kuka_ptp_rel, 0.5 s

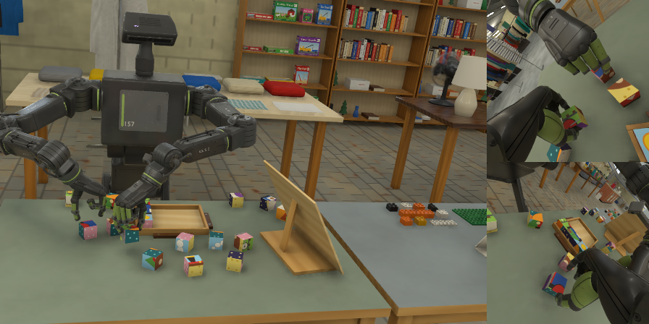R joints 71 41 -70 83 110 -86 -75, 468 -159 70, 0 -1 -100, -41 91 -1, 34, tips 15 13 124, 15 80 125, 7 43 75, -10 41 66, -21 39 59. L joints 88 17 -96 76 91 -46 -14, 557 -49 73, 11 4 -99, -33 94 0, 23, tips 14 -20 125, 15 -72 126, 7 -44 70, -10 -40 63, -21 -39 57. Torso joints 322. Base. Camera 1868 -91 742, -91 24 -33, 22 97 11

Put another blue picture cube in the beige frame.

R: PTP_REL {A1 0.00, A2 -0.03, A3 0.00, A4 -0.08, A5 0.01, A6 -0.02, A7 -0.05}
L: PTP_REL {A1 -2.76, A2 5.37, A3 9.54, A4 4.62, A5 16.17, A6 -15.30, A7 -32.26}
L: GRIP(8.2)
